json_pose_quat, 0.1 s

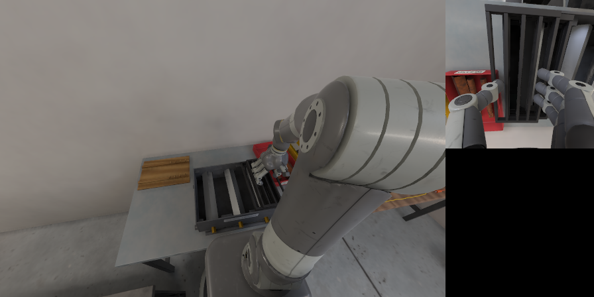R 387 -146 170, 0 4 -100, 0 100 4, 64, tips 0 -45 176, 30 43 178, 0 43 178, -30 43 178. Base. Camera 19 142 788, 68 -12 -72, -18 -98 0
{"arm": {"position": [0.387, -0.146, 0.170], "rotation": [0.002, -0.001, -1.000, -0.020], "gripper": 0.064, "thumb": [0.000, -0.045, 0.176], "index": [0.030, 0.043, 0.178], "middle": [0.000, 0.043, 0.178], "ring": [-0.030, 0.043, 0.178]}, "base": [0.000, 0.000, 0.000]}

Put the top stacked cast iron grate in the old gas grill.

{"arm": {"position": [0.387, -0.147, 0.154], "rotation": [0.002, -0.001, -1.000, -0.019], "gripper": 0.065, "index": [0.030, 0.044, 0.178], "middle": [0.000, 0.044, 0.178], "ring": [-0.030, 0.042, 0.178]}}
